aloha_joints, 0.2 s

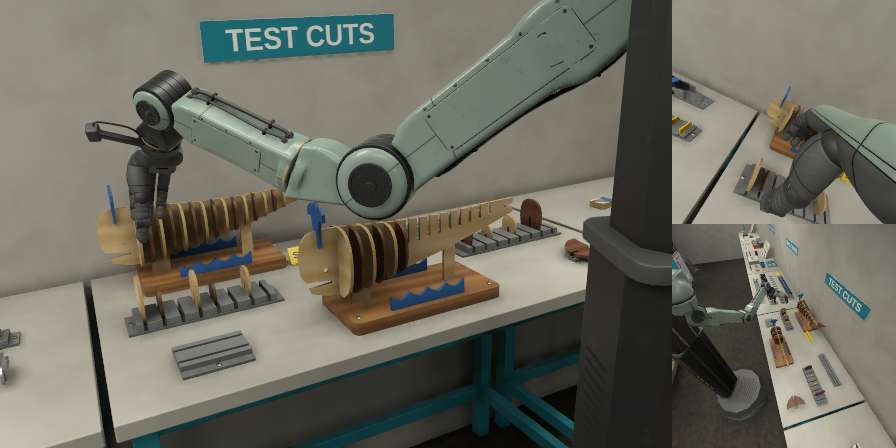R joints -70 45 69 -24 -80 51, 400 707 1011, -2 19 -98, 94 34 5, 93, tips 19 0 148, 27 112 150, 5 112 150, -16 112 145. Torso joints 669. Base. Camera -574 341 1307, 95 2 -31, 1 -100 -5
[-1.228, 0.785, 1.205, -0.418, -1.404, 0.885, 0.81, 0.019, 0.000, 0.148, 0.027, 0.112, 0.150, 0.005, 0.112, 0.150, -0.016, 0.112, 0.145, 0.669, 0.000, 0.000, 0.000]

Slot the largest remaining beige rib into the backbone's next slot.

[-1.221, 0.799, 1.036, -0.424, -1.242, 0.956, 0.81, 0.019, 0.000, 0.148, 0.027, 0.112, 0.150, 0.005, 0.112, 0.150, -0.016, 0.113, 0.145, 0.669, 0.000, 0.000, 0.000]
